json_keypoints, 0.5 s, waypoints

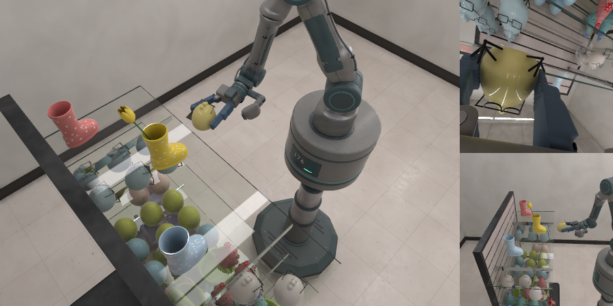R 436 -228 175, 96 20 -21, -20 98 -1, 85. Camera 935 396 1068, -41 -44 -80, -73 68 0
{"arm": {"points": [321.3, -252.0, 199.4, 446.9, -279.8, 175.0, 425.8, -177.2, 174.4]}}

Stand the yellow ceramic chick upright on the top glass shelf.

{"arm": {"points": [380.1, -299.9, 270.6, 502.1, -334.8, 246.6, 491.8, -240.0, 245.7]}}
